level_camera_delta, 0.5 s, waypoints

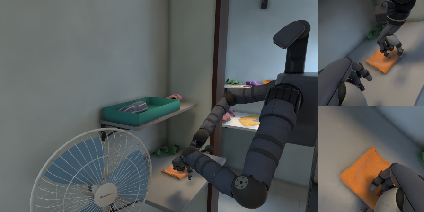R 157 627 1212, 10 98 -16, -88 16 44, 20, tips 15 22 124, 15 71 125, 6 43 74, -10 40 66, -22 39 60. L 128 547 1025, 15 95 28, 40 20 -90, 33, tips 15 -13 124, 15 -80 125, 6 -44 75, -10 -40 66, -21 -39 59. Base. Camera 1419, 0 21 98, 100 0 0

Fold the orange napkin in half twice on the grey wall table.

R500515500500500500500t500500500i500500501m500500500r500500500l500500500 L500500500500500500501t500500500i500500500m500500499r500500500l500500500 B500500500
